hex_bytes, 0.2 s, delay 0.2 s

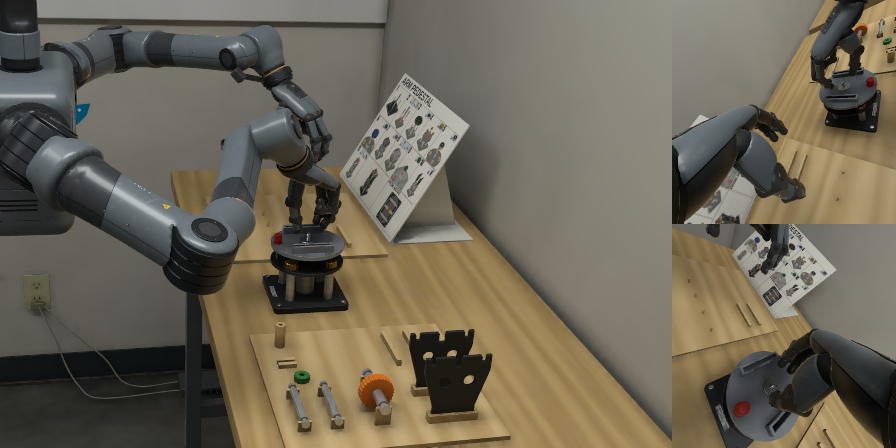R -3 712 1691, -1 100 0, 72 1 69, 38, tips 16 20 123, 26 74 125, 6 74 124, -13 41 65. L -38 649 1909, -1 100 0, -90 -1 44, 75, tips 17 -1 123, 28 -92 125, 6 -92 124, -13 -40 67. Base. Camera 1723, 2 39 92, 100 -6 0

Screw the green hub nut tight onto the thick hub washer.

6DC76581D7F07FB79C97B80080080080080080080080080080080080080080080080080080035E800800800800800800800800800800800800800800800
